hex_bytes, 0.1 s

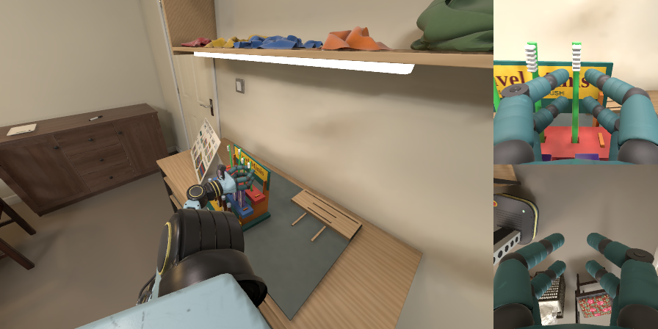R 473 331 -477, 2 100 -1, 58 -2 -81, 24, tips 19 -20 131, 19 20 131, -19 20 131, -19 -20 131. L 11 430 573, 83 -6 55, 55 -1 -83, 16, tips 19 17 130, 19 -15 130, -19 -17 130, -19 16 130. Base. Head 70 34. Camera 693, 0 56 83, 100 0 0

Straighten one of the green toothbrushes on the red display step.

800800800800800800C8B800800800800800800800800800800800800800800800800800800CF28008008008007F180380080E803800800800800800800800800
